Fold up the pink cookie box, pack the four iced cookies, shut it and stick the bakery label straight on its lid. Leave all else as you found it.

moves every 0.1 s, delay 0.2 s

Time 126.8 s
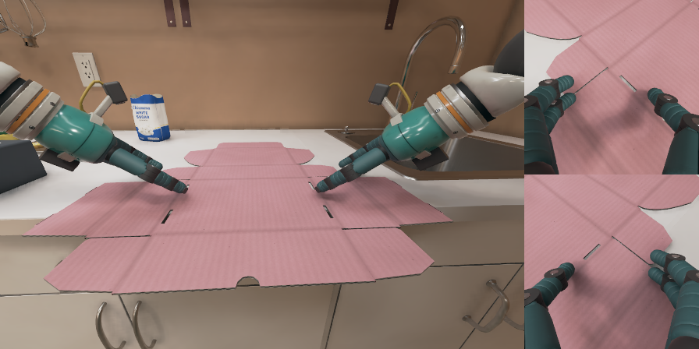C523 R535533327444569546565503576089t500446646i512553647m488552647e627486256 L459531322547571552575499434080t500547646i512452647m488448647e374477246 E497524

R508500538498491520500e485545503 L523495479491482505500t500491499i500507499m500513499
R508504541498491522500e476551509 L525500477490480505500t500503500i500503500m500507500
R507502541499491522500e466543516 L527499475490480505500t500501500m500504500
R506502536500492519500 L525499476492482505500t500495500i500504500m500504500
R504502528500494515500 L520500481493486505500t500481497i500513498m500513499
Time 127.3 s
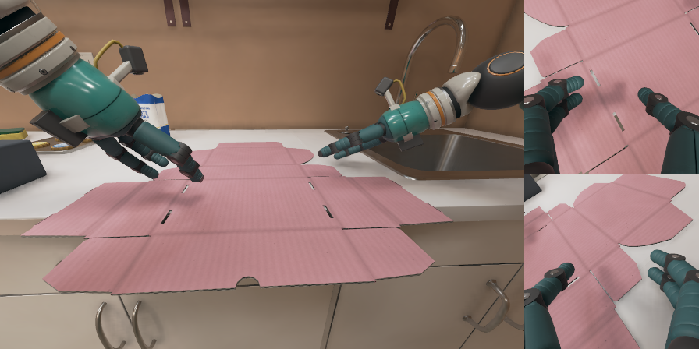C523 R538529347417546532547526584090t500446646i512553647m488552647e617504260 L471527311525582552592497461069t500543646i512460647m488456647e385478259 E497524

R503504524499495513500 L516502484494488504500t500499500i500499500m500503500
R503503523499495512500 L515500485495489503500i500496500
R502502520499496510500 L516500484494488503500t500509501
R501502512499498506500 L521502480491483504500
L525506477490480506500e552493526
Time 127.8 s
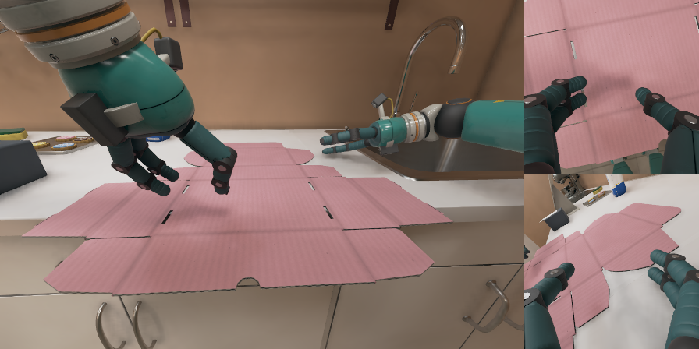C523 R539529360405524522530537588090t500446646i512553647m488552647e597508272 L480527301507588547599500484062t500540646i512461646m488460647e401479272 E497524

L523517478492485505500e544494520
L517526484496492503500e529506510
L508524492
L502515499499499500500
L500511502
